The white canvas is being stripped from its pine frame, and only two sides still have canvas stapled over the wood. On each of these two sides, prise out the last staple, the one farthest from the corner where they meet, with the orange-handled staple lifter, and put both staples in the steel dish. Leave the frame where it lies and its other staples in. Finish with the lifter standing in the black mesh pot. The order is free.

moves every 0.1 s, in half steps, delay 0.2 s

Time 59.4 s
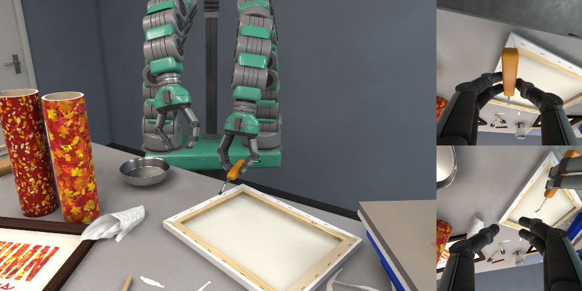C521 R470578450515592464597479486032t500475646i512524647m488524647e466494535 L506597454487594470591500459015t500516645i512484645m488485646e522499529

R402508553505512518500 L403530517496492502500
R400508553505510518500e497502526 L414542513
R402506551503508516500e491502524 L434548508500498502500
R408506547504506510500e479496519 L458546505
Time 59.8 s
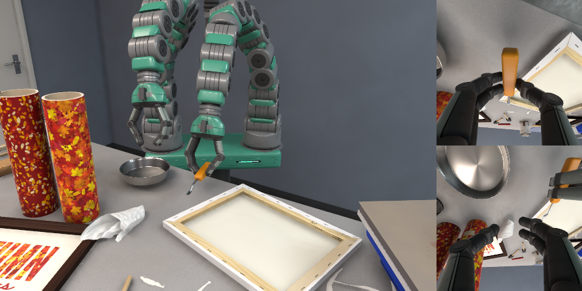C521 R449580461500594465597491478032t500475646i512524647m488524647e465493543 L484602459489593465595499468015t500516645i512484645m488485646e502503536

R425506539504504506500 L478540501
R447504528 L492532500
R469500515 L500522502
L502512502
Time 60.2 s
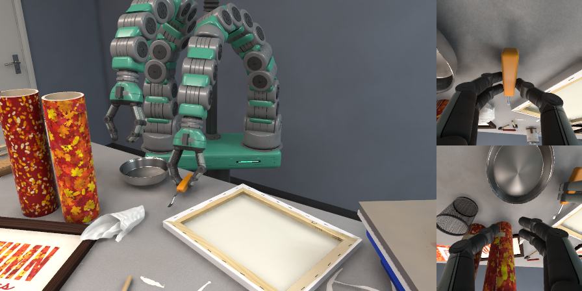C521 R430581471492594467596499473032t500475646i512524647m488524647e460492548 L474611460489593465595500470015t500516645i512484645m488485646e494510535

R496500500
L500502500
R500500500
hold
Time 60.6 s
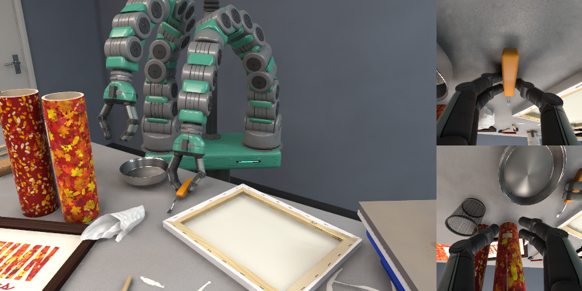C521 R426581473491594467596500473032t500475646i512524647m488524647e458491549 L474615460488593465595500469015t500516645i512484645m488485646e493511534

hold
Lt500486494i500510496m500510497
Lt500501500i500501500m500501500
Li500499500m500499500
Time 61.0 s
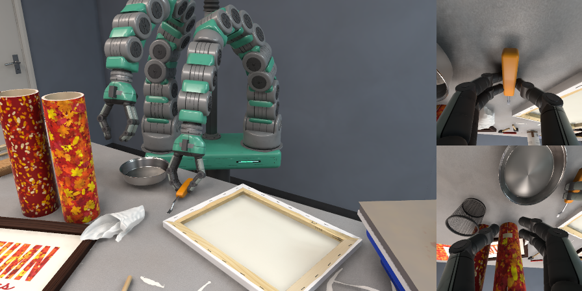C521 R426581473491594467596500473032t500475646i512524647m488524647e458491549 L474615460488593465595500469015t500516645i512484645m488485646e493511534

Lt500501500i500499500m500499500
Lt500501500i500498500m500498500
Lt500502500i500497500m500498500
Lt500507499i500493500m500494499
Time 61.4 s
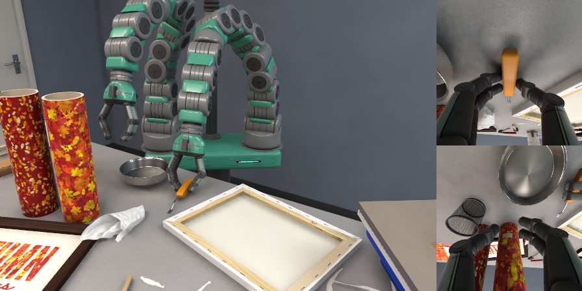C521 R426581473491594467596500473032t500475646i512524647m488524647e458491549 L474615460488593465595500469019t500519646i512482646m488482647e493511534

Lt500507500i500491501m500495500
Lt500504500i500491501
Li500492501
Lm500499500
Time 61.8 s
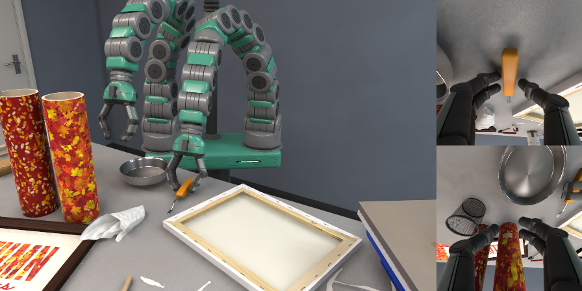C521 R426581473491594467596500473032t500475646i512524647m488524647e458491549 L474615460488593465595500469031t500525645i512477646m488478646e493511534

hold
Li500497501
Li500498501
hold
Rt500498500i500502500m500502500 L500496500i500499501
L500486500
R506502498 L502470498i500502500
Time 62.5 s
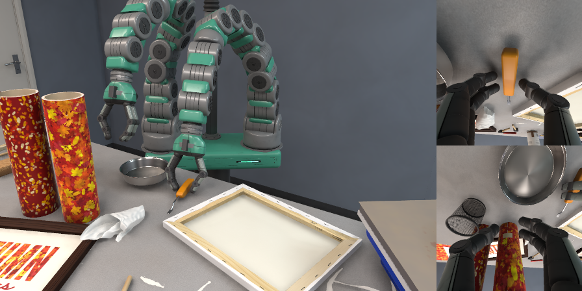C521 R426581473491594467596500473032t500475646i512524647m488524647e458491549 L474615460488593465595500469034t500525646i512472646m488476646e493511534

R516504495 L504456496i500505500
R532508491 L508452486506498504500
R551512486 L517454469514496512500
R565516480 L530460451519494519500
